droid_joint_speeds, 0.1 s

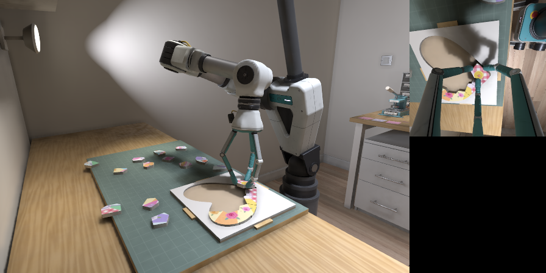R joints 128 5 -92 126 101 -77 -31, 407 169 846, 12 7 -99, -88 48 -7, 30, tips 0 -20 199, 19 11 200, -19 12 200. Torso joints 161. Base. Camera 770 706 1169, -40 -87 -28, -90 43 -3

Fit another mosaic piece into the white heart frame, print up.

[0.00, -0.05, 0.00, 0.01, -0.01, 0.01, 0.06, 0.91, 0.000, 0.000, 0.000, 0.000, 0.000, 0.000, 0.000, 0.000, 0.000, 0.000, 0.000, 0.000, 0.00]
